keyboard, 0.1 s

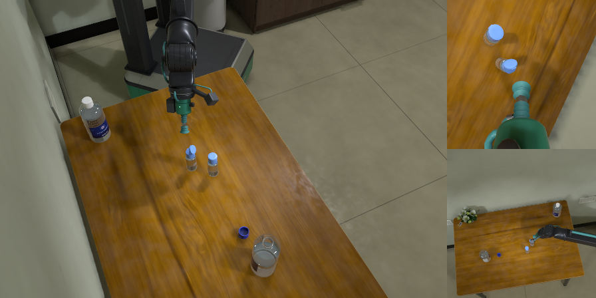R -103 878 669, 1 86 -51, -35 -47 -81, 40. Camera 1023, 0 82 57, 100 0 0

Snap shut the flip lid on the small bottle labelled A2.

> d5 f3 s2
